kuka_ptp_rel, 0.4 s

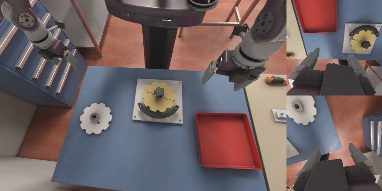R joints 23 25 25 105 0 25 -23, 390 -326 1041, 0 0 -100, 0 -100 0, 94. L joints 20 16 19 113 0 32 -20, 379 305 1104, 0 0 -100, 0 -100 0, 94. Torso joints 855. Base. Camera 647 130 1498, -37 -15 -92, -26 96 -6

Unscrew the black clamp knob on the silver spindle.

R: PTP_REL {A1 0.46, A2 0.32, A3 -0.05, A4 -0.32, A5 0.31, A6 0.12, A7 -0.74}
L: PTP_REL {A1 -0.55, A2 -0.24, A3 0.00, A4 0.21, A5 -0.27, A6 -0.02, A7 0.77}
SET_base({forward -2.4, left 62.8, turn_left 0.46})
